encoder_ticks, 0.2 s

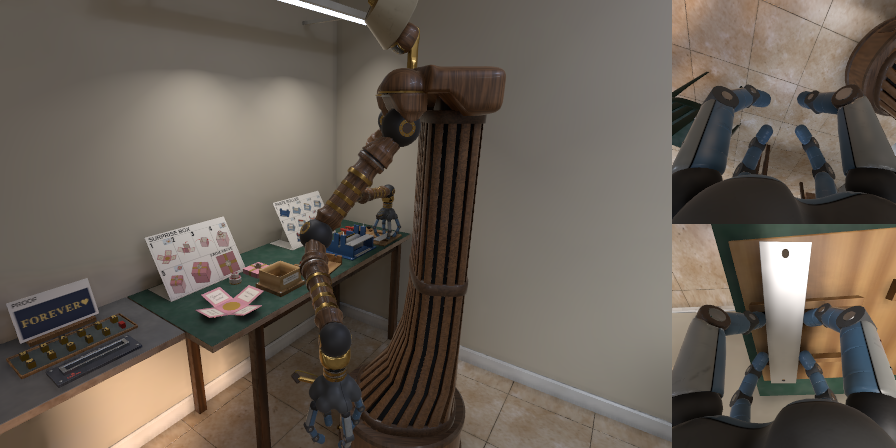R joints 36 34 90 84 -34 -85 -44, 58 -779 33, 0 -1 -100, 18 -98 1, 75, tips 0 -47 179, 50 0 179, 1 47 179, -50 0 179. L joints 15 41 101 81 -42 -76 13, 257 739 -4, 0 0 -100, 52 -86 0, 59, tips 0 40 179, 39 0 179, 0 -39 179, -39 0 179. Torso joints 576. Base. Camera 190 1549 826, 8 -95 -30, -100 -8 0
2459,2436,3072,3008,1664,1080,1551,75,0,-47,179,50,0,179,1,47,179,-50,0,179,2224,2519,3201,2967,1569,1185,2199,59,0,40,179,39,0,179,0,-39,179,-39,0,179,576,0,0,2048

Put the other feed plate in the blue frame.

2465,2438,3070,3000,1658,1081,1558,72,0,-46,178,45,0,179,0,44,178,-46,0,179,2223,2519,3201,2969,1569,1184,2198,59,0,40,178,40,0,178,0,-39,178,-40,0,178,575,0,0,2048
